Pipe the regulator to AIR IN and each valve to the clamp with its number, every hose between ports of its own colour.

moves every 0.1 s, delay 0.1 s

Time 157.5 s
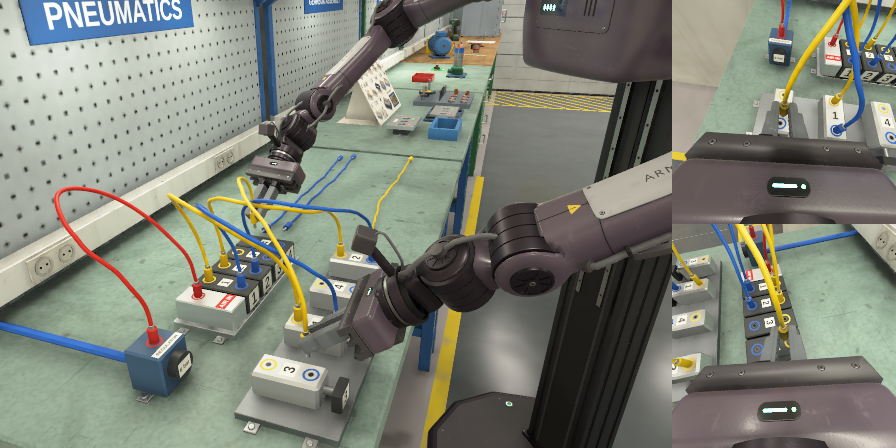C526 R459602466463559428411500545012e535517555 L491602373422559520525500597012e607518340

hold
hold
R498500496 L497499501
R496500491499500501500 L491500503500499501500
R493501484498500501500 L484502505501499502500
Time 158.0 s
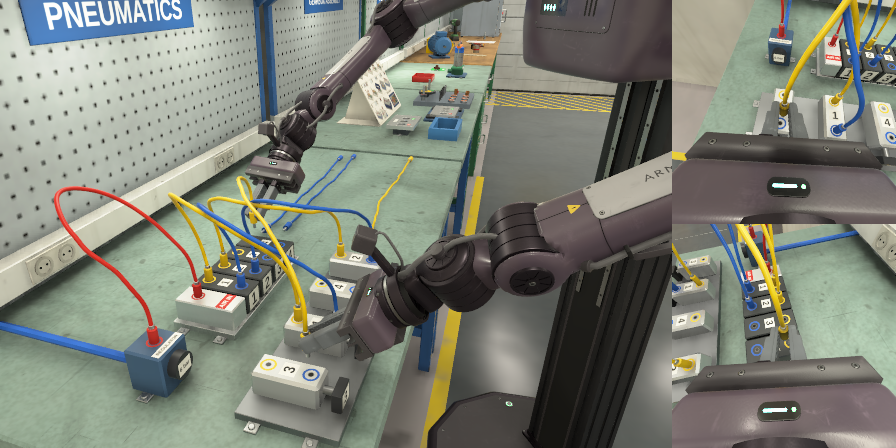C526 R458602465463558428411500545012e534518553 L490602373422559520525500597012e605519341

R490504481497500501500 L479504506501500503500
R490506479497500502500 L477506507
R491509481497500502500 L479508506500500502500
R495509487 L488508504
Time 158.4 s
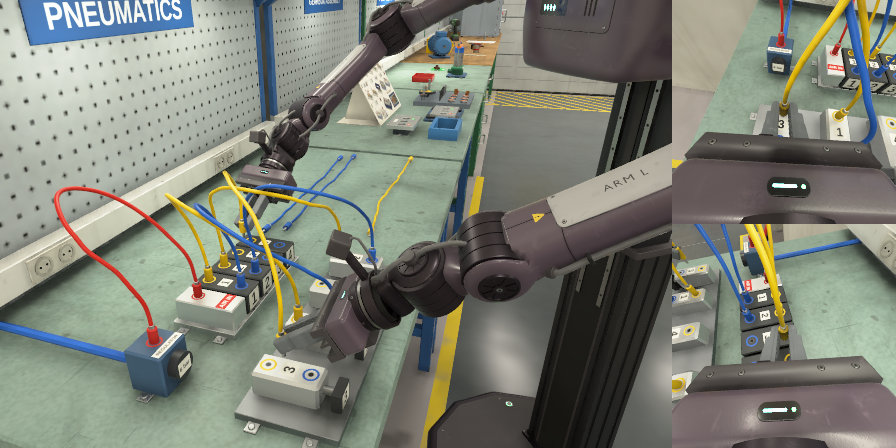C526 R454605457462555425411500545012e532523544 L480605376420556521525500597012e597524347

R499508495 L496508502500499501500
R501507499 L500507501
R502507500 L502507501
R502507501 L502508500
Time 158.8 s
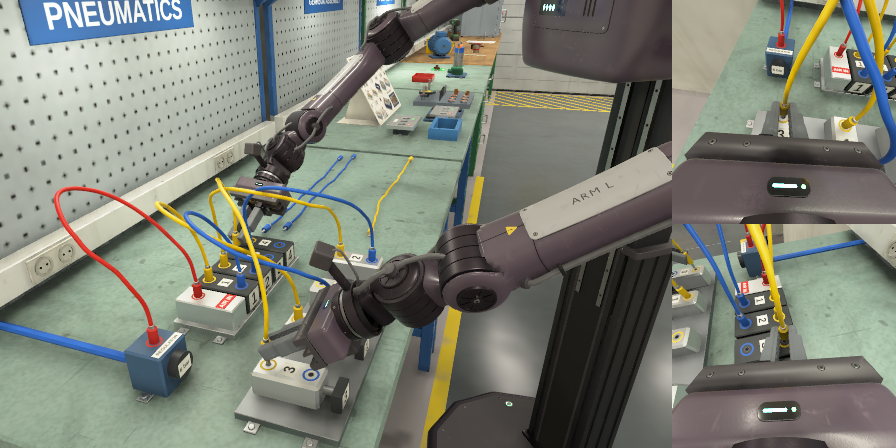C526 R452609454462554425411500545012e531525540 L478609376419555520524500597012e596526350

R501507502501501500500 L502508499500500499500
R502506502 L503507499
L503506499499500498500
hold
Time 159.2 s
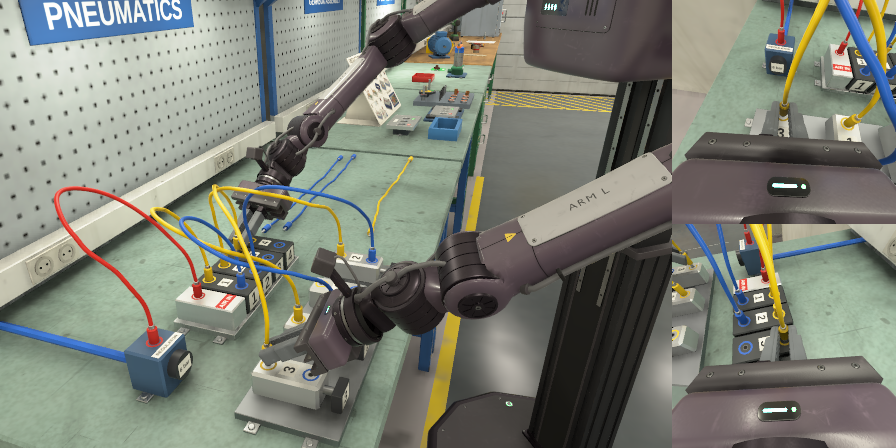C526 R452610454461553425411499546012e532526539 L478610376418554520524500597012e595527351

R502505502
hold
hold
R502507503502500499500 L504507499499500497500
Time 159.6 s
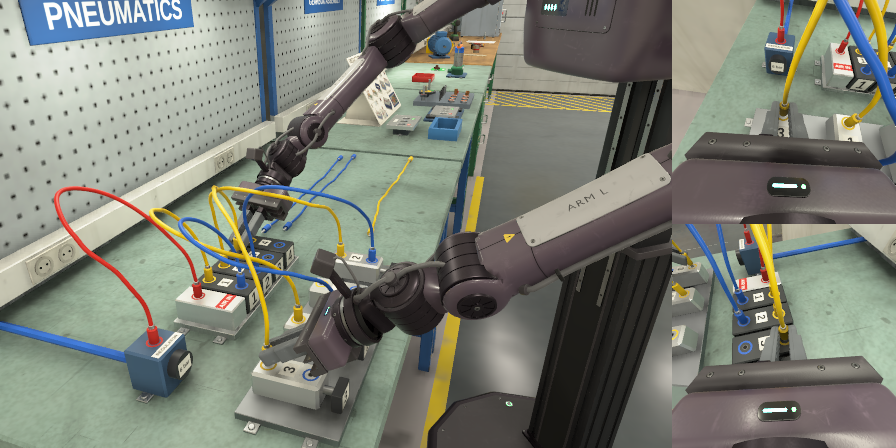C526 R452610454461553425411500546012e532526539 L478610376419555520524500597012e595527351

R502511503503500498500 L504511498
R502514504 L505514498499499496500
R503518505504501498500 L506518498499499495500
R503522506505501497500 L507522497498500494500
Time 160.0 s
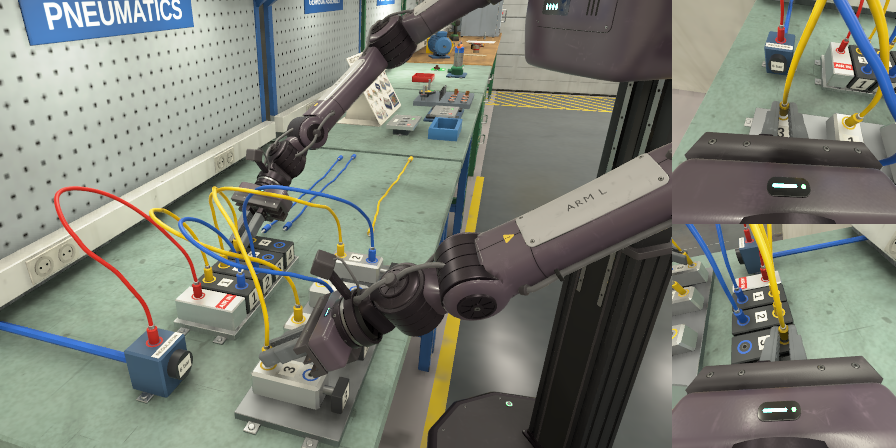C526 R452611454461553425411500546012e531527537 L478611376419555520524500597012e594528352

R503525507506501496500 L508525497498500493500
R503523507506501496500 L508523497
hold
hold
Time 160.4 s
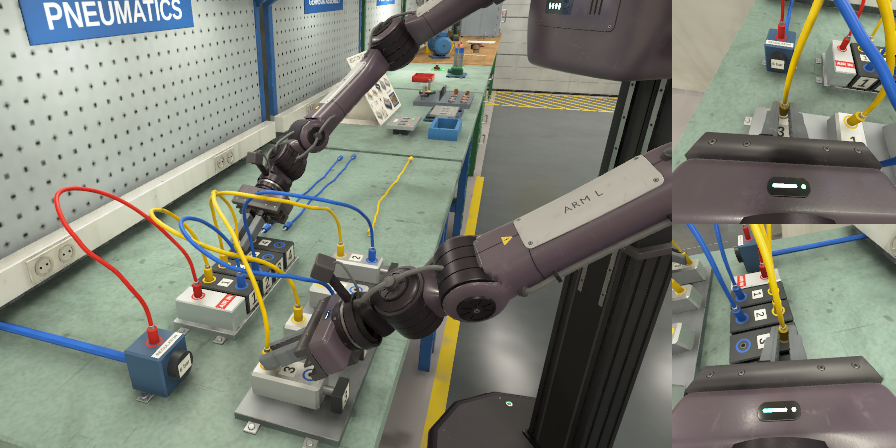C526 R452612454461553425411499546012e531528535 L478612377419554520524500597012e593529353

hold
hold
R502514504504501498500 L506514498499499495500
R501507502502501499500 L503507499499499498500
R501502501501500499500 L501502500500500499500
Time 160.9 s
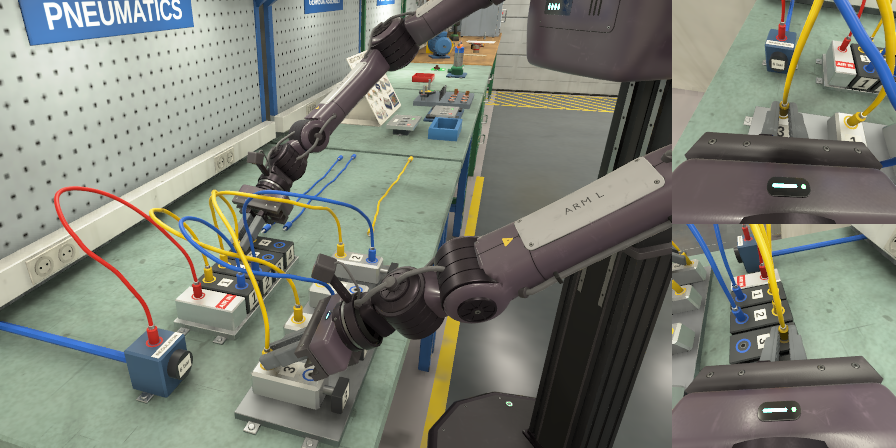C526 R452612454460553425411499546012e532528537 L478612376418554519523500597012e594529352

R500498500500500500500 L500498500500500500500
R500497500 L500497500
hold
R500497499500500501500 L500496500500500501500
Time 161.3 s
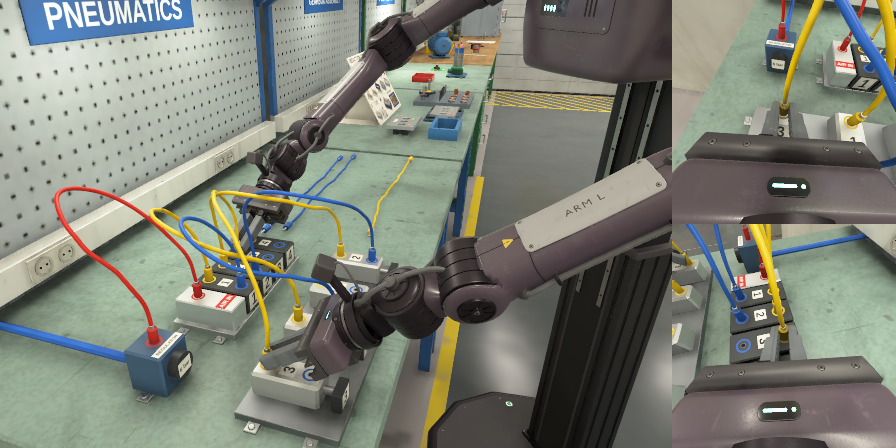C526 R452612454461553425411500546012e532527538 L478612376418554519523500597012e595528351

hold
hold
R502498500500500500500 L502499500500500500500
hold
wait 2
